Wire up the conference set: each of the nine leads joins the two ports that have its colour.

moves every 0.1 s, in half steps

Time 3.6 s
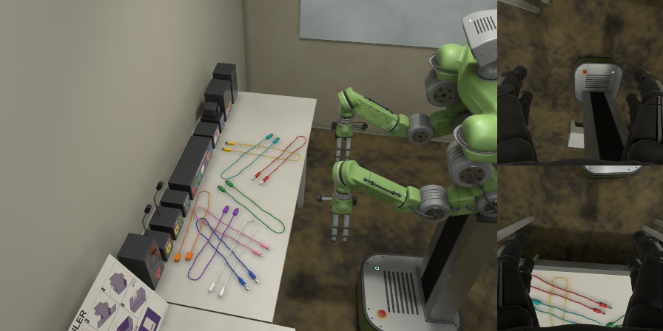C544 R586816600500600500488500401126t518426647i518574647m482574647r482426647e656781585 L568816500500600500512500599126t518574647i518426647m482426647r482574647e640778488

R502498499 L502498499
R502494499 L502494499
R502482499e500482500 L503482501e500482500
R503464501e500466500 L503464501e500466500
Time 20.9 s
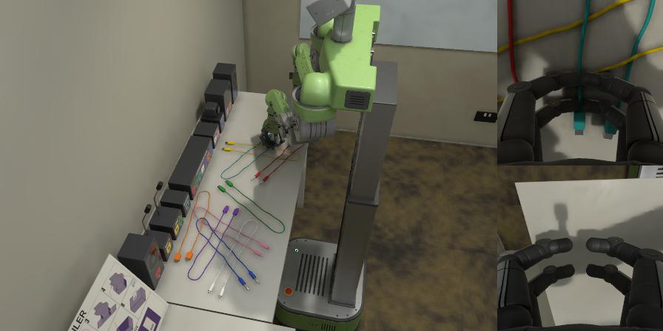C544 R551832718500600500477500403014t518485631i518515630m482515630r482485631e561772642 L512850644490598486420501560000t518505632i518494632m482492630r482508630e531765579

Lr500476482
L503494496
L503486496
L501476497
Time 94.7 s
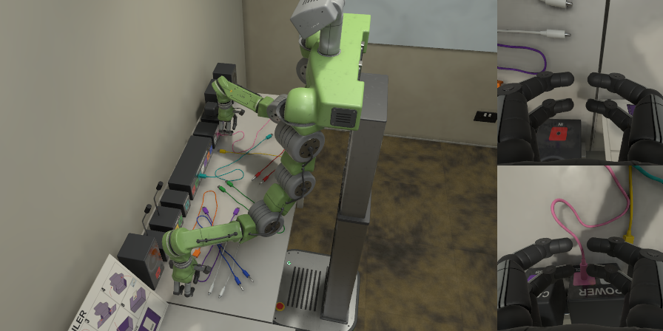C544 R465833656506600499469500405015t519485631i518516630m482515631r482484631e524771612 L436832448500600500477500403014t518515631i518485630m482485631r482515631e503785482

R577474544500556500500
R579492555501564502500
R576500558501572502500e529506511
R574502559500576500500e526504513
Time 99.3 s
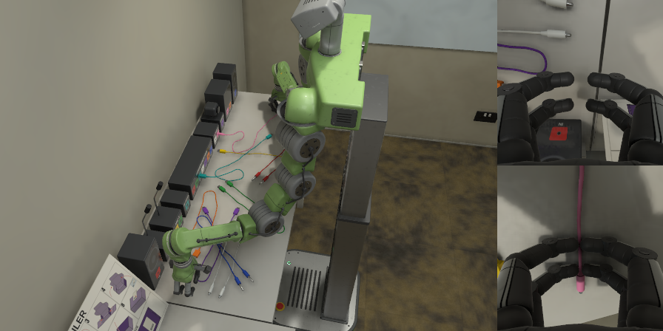C544 R527851711500600500423500563000t519492631i518508631m482509632r482490632e543776636 L436831448500600500477500403014t518515631i518485630m482485631r482515631e503785482

Rt500504500i500495500m500500499r500500499
Rt500504500i500495500
Rt500505499i500494499
Rt500504497i500493496m500494497r500506497
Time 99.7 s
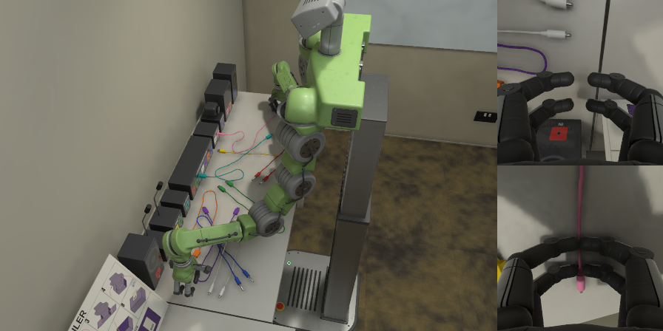C544 R527850710500600500423500563000t519493632i518507633m482510631r482490631e543776636 L436832448500600500477500403014t518515631i518485630m482485631r482515631e503785482

Rt500511491i500483488m500484490r500516490
Rt500515487i500478482m500479485r500521485
Rt500512490i500481486m500483489r500517489
Rt500513490m500483489r500517489
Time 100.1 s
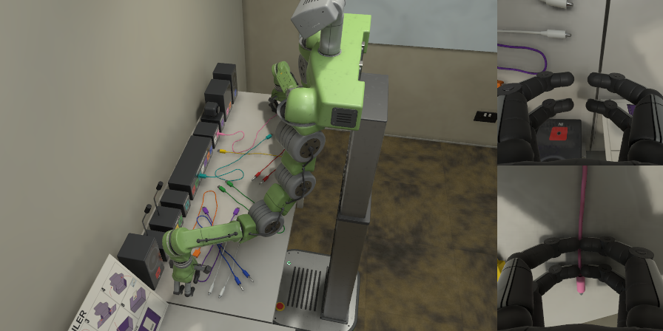C544 R527851710500600500423500563000t519493632i518507632m482508630r482492630e543776636 L436832448500600500477500403014t518515631i518485630m482485631r482515631e503785482

Ri500480485m500482488r500518488
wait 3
R502494499
R502486499
R502476499t500510493i500485490m500487493r500513493
R502466499t500509493m500488493r500512493
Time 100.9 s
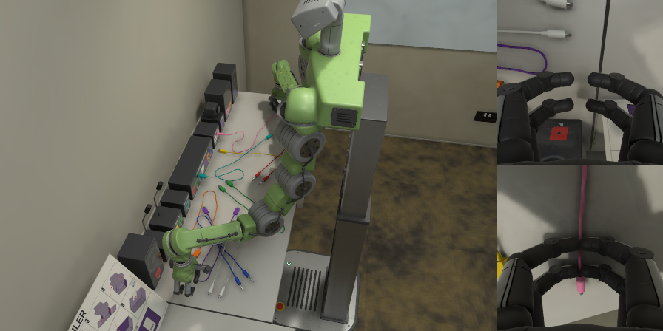C544 R527849711500600500423500564000t519493632i518507632m482508630r482492630e543775636 L436831448500600500477500403014t518515631i518485630m482485631r482515631e503785482

R502468499
Ri500486491
hold
hold
hold
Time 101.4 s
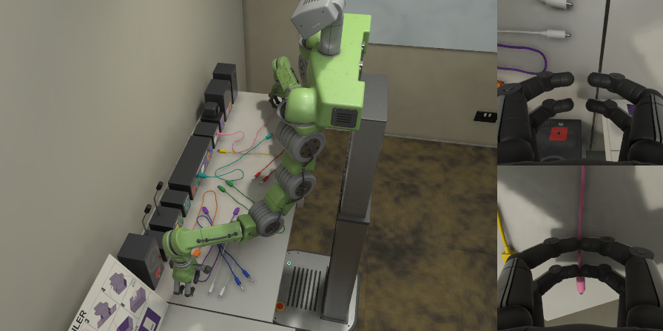C544 R527844711500600500423500564000t519493632i518507632m482508630r482492630e543775636 L436832448500600500477500403014t518515631i518485630m482485631r482515631e503785482

R494474497
R484448493500492500500
R469438481500464500500t500510493i500485490m500487492r500514492
R454442471498432501500t500512492i500482488m500484490r500516490e483478486 Le500502500
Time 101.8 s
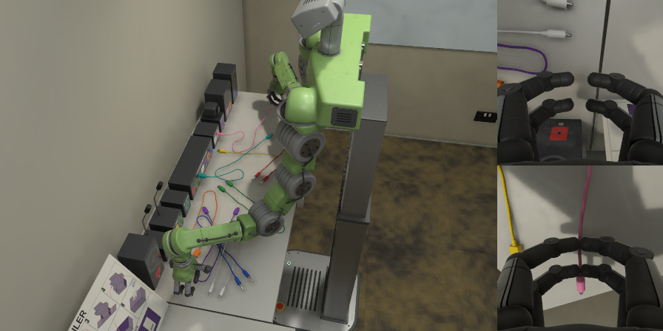C544 R524837710500600500419500559000t519493632i518507632m482508630r482492630e542773634 L436831448500600500477500403014t518515631i518485630m482485631r482515631e503785482

R445462467497414499500t500513490i500480485m500482488r500518488
R440486467497410499500t500515489i500478483m500480486r500520486
R441498469497410499500t500516487i500476480m500478483r500522483
R443500472496408500500t500518486i500474478m500476481r500524481
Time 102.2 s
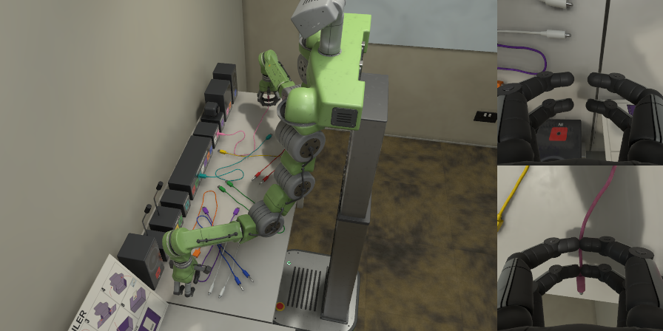C544 R512831703501600499400501500000t519493631i518507632m482508630r482492630e537770631 L436832448500600500477500403014t518515631i518485630m482485631r482515631e503785482

R445500476496408500500
R443498477498408501500
R439498477498410501500
R435502479497410499500
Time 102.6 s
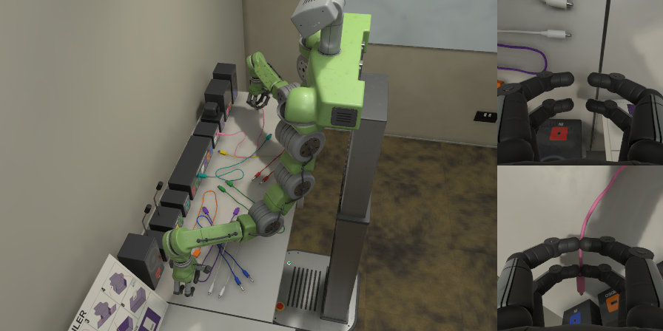C544 R499831698502600498423500436000t519493631i518507632m482507630r482492630e532768631 L436831448500600500477500403014t518515631i518485630m482485631r482515631e503785482

R431518488499412498500
R432538497500422500500
R445546503501452502500
R464542506
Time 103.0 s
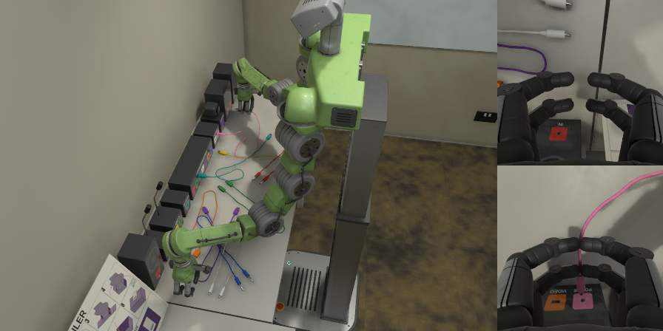C544 R483838696505600498475500403000t519493631i518507632m482507630r482492630e524766634 L436832448500600500477500403014t518515631i518485630m482485631r482515631e503785482

R484524504501498502500
hold
Rt499516487i500475480m500478483r500523483
Rt499513491i500480486m500483489r500518489
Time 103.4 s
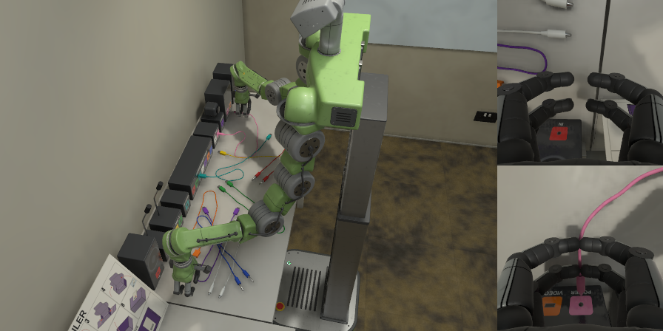C544 R481841697505600499476500403000t519493631i518507632m482507630r482492630e522766635 L436831448500600500477500403014t518515631i518485630m482485631r482515631e503785482

Rt500509494i500486491m500488493r500512493
hold
R495498503e491504505 Le496510497
R479494507501502497500e478494514
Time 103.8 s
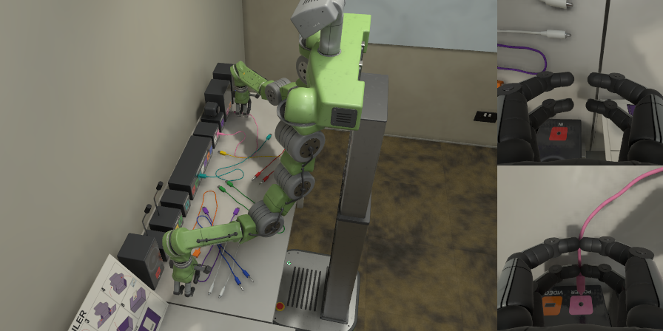C544 R480841697504600499476500403000t519493632i518507632m482508631r482492631e522766636 L436832448500600500477500403014t518515631i518485630m482485631r482515631e503786482

R473494508
R478496505
R488504502
R491504500500500500500
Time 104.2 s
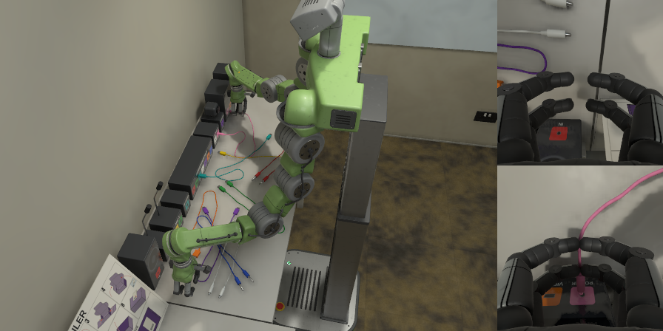C544 R476841699506600499475501403000t519493632i518507632m482508631r482492631e517764639 L436832448500600500477500403014t518515631i518485630m482485631r482515631e503787482

R493504499
R492500502
R489496501t500510492i500484489m500486491r500514491
R486492503t500512491i500482487m500484489r500516489
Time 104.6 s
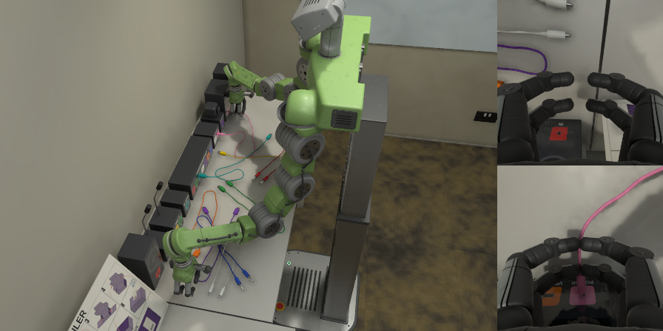C544 R474842699506600499475500403000t519493632i518507632m482508631r482492631e516763640 L436831448500600500477500403014t518515631i518485630m482485631r482515631e503787482

R488494502t500514490i500480485m500482487r500519487
Rt500515489i500478483m500479485r500521485
R490494503t500516487i500475480m500477483r500523483
Rt500518486i500473478m500475481r500525481
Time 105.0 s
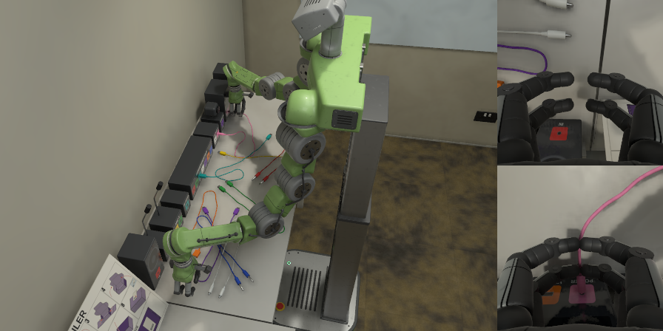C544 R473842699506600498475500403000t519493632i518507632m482508631r482492631e515762641 L436831448500600500477500403014t518515631i518485630m482485631r482515631e503787482

hold
R488492502
R483490503
R478488505m500475480
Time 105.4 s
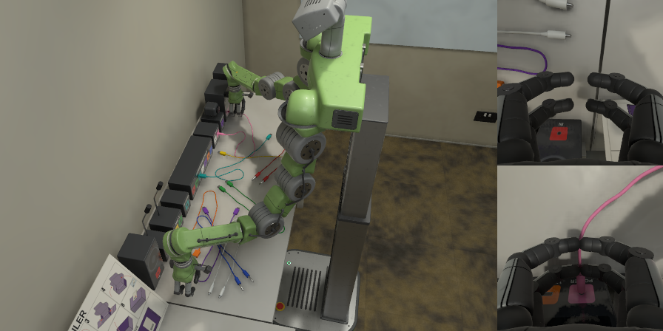C544 R473842699506600498475500403000t519494631i518507632m482507631r482492631e515762641 L436831448500600500477500403014t518515631i518485630m482485631r482515631e503787482

R472488507
R473492506
hold
hold
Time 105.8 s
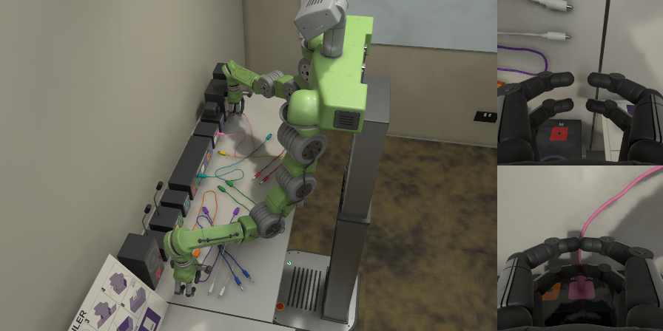C544 R472841699506600498475500403000t519494631i518507632m482507631r482492631e513761642 L437831448500600500477500403014t518515631i518485630m482485631r482515631e503787482

hold
R472492507
R470490508
R470490508
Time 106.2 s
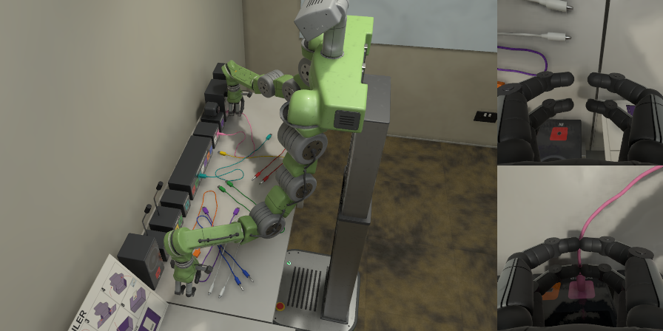C544 R472841699507600498474500403000t519494631i518507632m482508631r482492631e513760642 L437831448500600500477500403014t518515631i518485630m482485631r482515631e503787482

hold
R476492506
R484494504
R489496501
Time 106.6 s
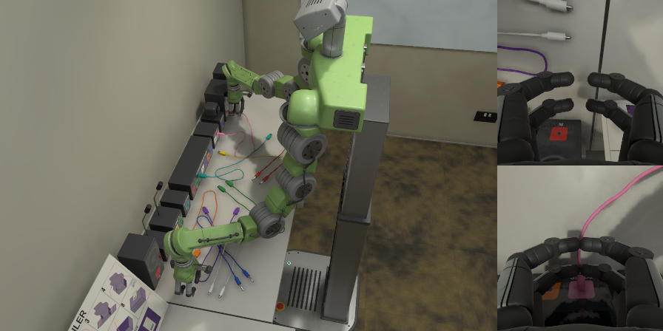C544 R472841699506600499475500403000t519494631i518507632m482508631r482492631e513761642 L437831448500600500477500403014t518515631i518485630m482485631r482515631e503787482

R492496502
R492496502
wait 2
Rt500516488i500476481m500478483r500523483
Rt500507493i500488490m500488491r500512491
Rt500496498i500502497m500502498r500499498
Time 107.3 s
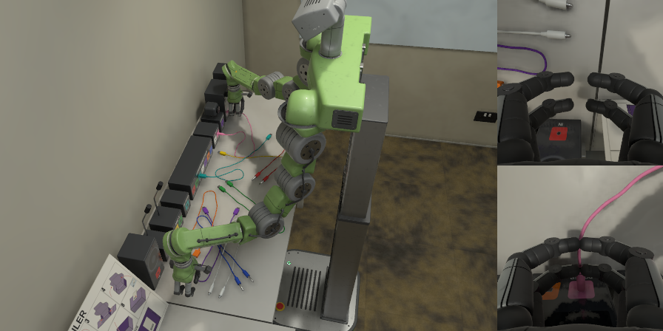C544 R472841699506600499475500403000t519493632i518507632m482508631r482492631e514762641 L436831448500600500477500403014t518515631i518485630m482485631r482515631e503787482

Rt500492499i500508499m500507500r500493500
Rt499491500i500510500m500508500r500493500
R497498499t499494501i500508501m500508501r500492501
Rt500498500i500503500m500508501r500497500
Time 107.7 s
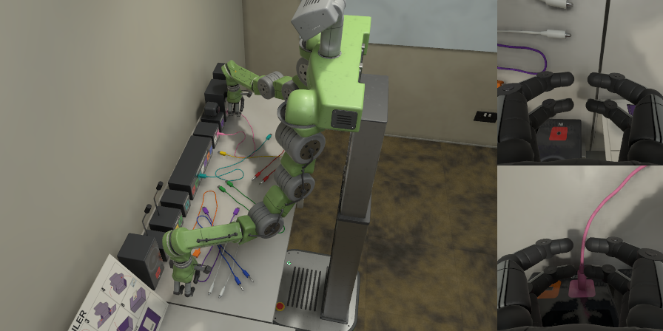C544 R472841699506600499475500403014t518485631i518515630m482513629r482485630e514761641 L436831448500600500477500403014t518515631i518485630m482485631r482515631e503787482

Rm500506502
Rm500500501r500501500
Rm500498500
R508484498
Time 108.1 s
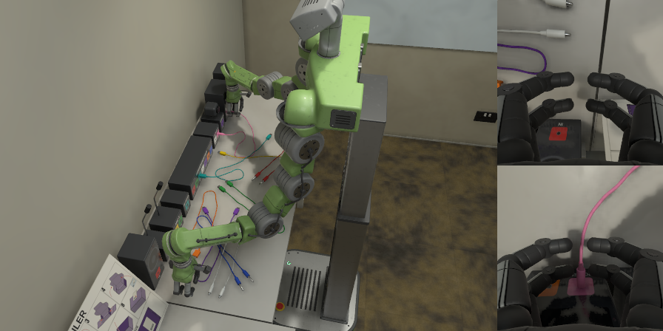C544 R471841699506600499475500403015t519485630i518515630m482517631r482484630e514761641 L436832448500600500477500403014t518515631i518485630m482485631r482515631e503787482

R512460498
R517446477499492498500m500499500
R520450445499482498500
R518466417498472497500
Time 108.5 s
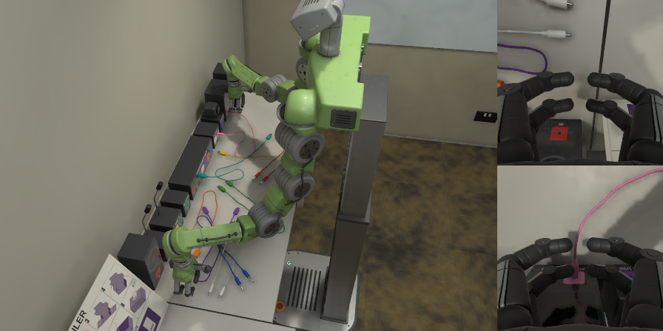C544 R474832694506600499481501402015t519485630i518515630m482516631r482485630e518763635 L436831448500600500477500403014t518515631i518485630m482485631r482515631e503787482

R511482400499466494500
R503494395499464494500
R499500395499462494500
R494502395499460494500
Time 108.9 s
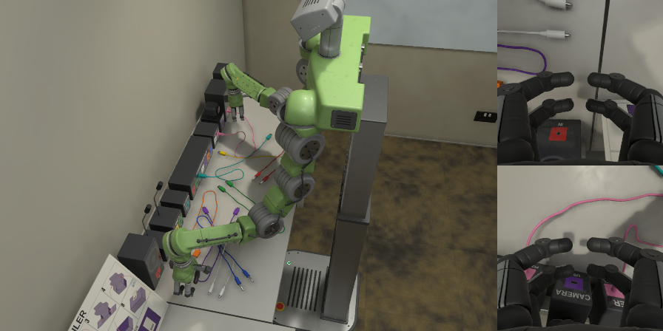C544 R475829673510600502507501400015t519485630i518515630m482515631r482485630e524768619 L436832448500600500477500403014t518515631i518485630m482485631r482515631e503787482

R493502396499456494500
R491502397500454496500
R488500397500454496500
R486500398500454496500
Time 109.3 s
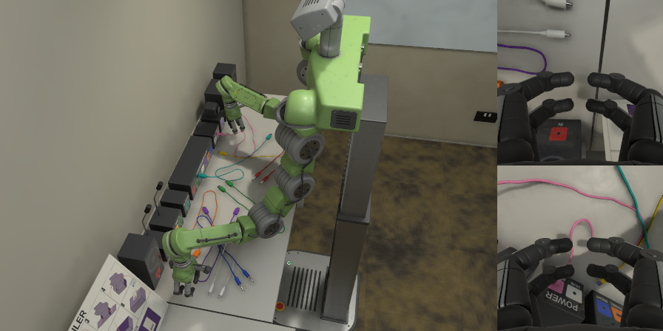C544 R473830654512599506536501407015t519485630i518515630m482515631r482485630e530770606 L436832448500600500477500403014t518515631i518485630m482485631r482515631e503787482

R485500399502452495500e517496461
R483500400502452495500e513492465 Le500498500
R481500401502452495500
R480500399503450496500
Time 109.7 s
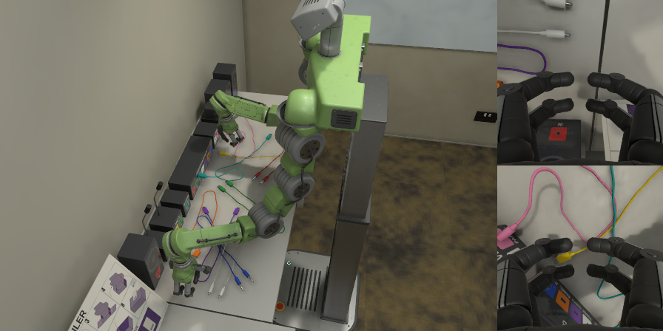C544 R468830629513598514570501429015t519485630i518515630m482515631r482485630e533769598 L436832448500600500477500403014t518515631i518485630m482485631r482515631e503787482

R477498401503450496500
R476498399503448496500
R476498399503450498500
R476500399503450498500
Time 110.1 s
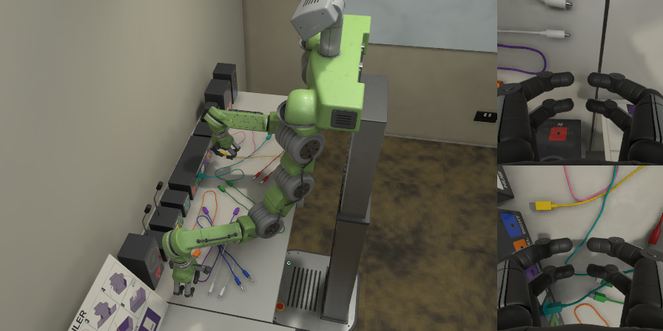C544 R462829607509597521592501460015t519485630i518515630m482515631r482485630e534769592 L436832448500600500477500403014t518515631i518485630m482485631r482515631e503787482

R475500397503450498500
R476498395502450499500
R477498396503452501500
R474498396503452501500
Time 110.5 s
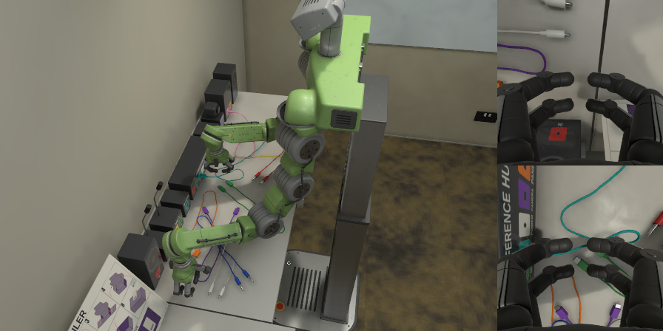C544 R456829585501596527600500497015t519485630i518515630m482515631r482485630e530769586 L436832448500600500477500403014t518515631i518485630m482485631r482515631e503787482

R474498396503454501500
R474498396504456503500
R473498394504456503500e469488458
R471498395501458502500e467486452
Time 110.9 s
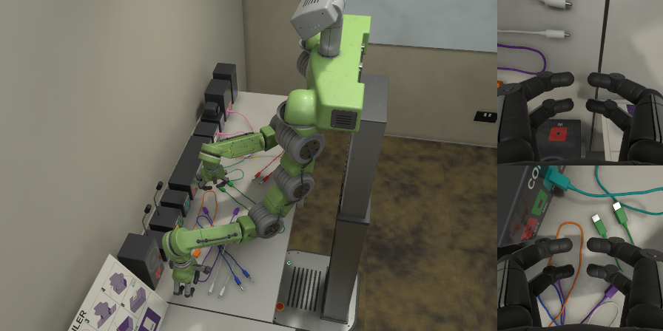C544 R450829564492595530596500527015t519485630i518515630m482515631r482485630e524767577 L436832448500600500477500403014t518515631i518485630m482485631r482515631e503787482

R469498396501460502500e465484449
R465498396502462503500
R459498397502464503500
R458516411499470503500
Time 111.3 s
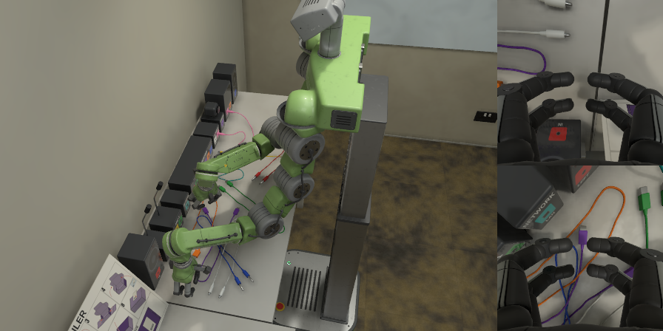C544 R442829541483594529584499554015t519485630i518515630m482515631r482485630e515763565 L436832448500600500477500403014t518515631i518485630m482485631r482515631e503787482

R456542433499476503500
R464560460499484503500
R479560487
R492546502
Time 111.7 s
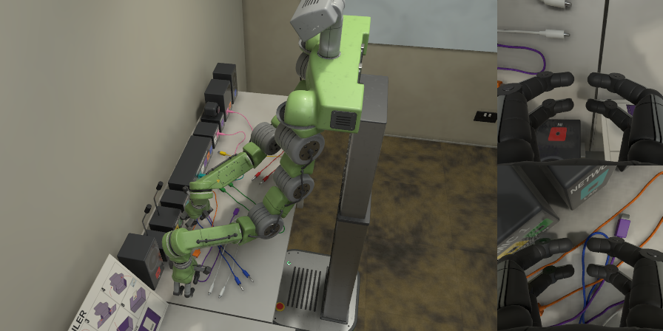C544 R433840528478594527575498567015t519485630i518515630m482515631r482485630e507762557 L436832448500600500477500403014t518515631i518485630m482485631r482515631e503787482

hold
hold
R502498503
hold
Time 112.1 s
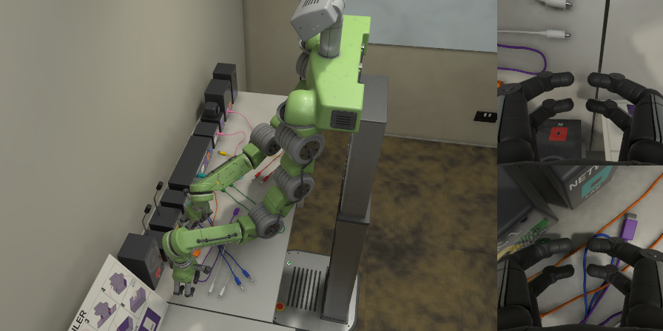C544 R433843528477594526575499566015t519485630i518515630m482515631r482485630e507763557 L436832448500600500477500403014t518515631i518485630m482485631r482515631e503787482

hold
hold
R500498504
hold
